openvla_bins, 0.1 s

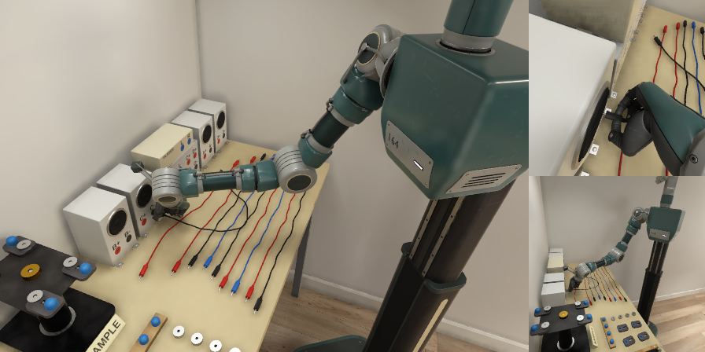R -307 121 1056, -48 73 49, 36 -34 87, 0, tips 17 35 106, 19 56 108, 6 44 64, -10 42 57, -21 42 52. Base. Camera 776, 4 -80 -60

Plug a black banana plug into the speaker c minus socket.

125 127 128 128 128 128 0 129 130 126 128 126 126 128 128 128 128 128 128 128 128 128 128 128 128
